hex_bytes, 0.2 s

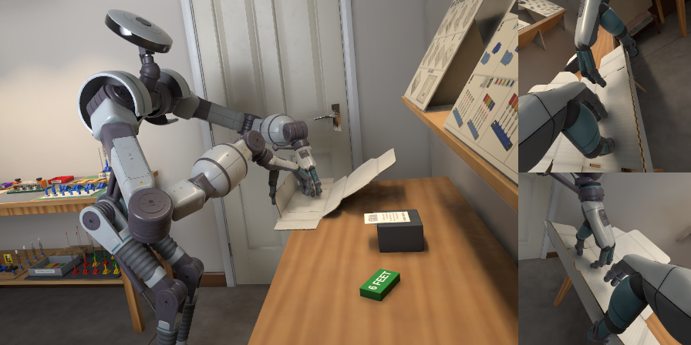R 56 443 1471, 8 100 3, 94 -8 32, 102, tips 21 -4 153, 30 118 155, 6 118 155. L 147 472 1597, 16 99 2, -15 0 99, 47, tips 21 -24 153, 29 -89 153, 6 -93 154. Base. Camera 495, -3 23 97, 99 13 0

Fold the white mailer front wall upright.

7D983A89A94388F7F92B180080080080080080080080080080080080080080080097F800800800800800800800800800800800800
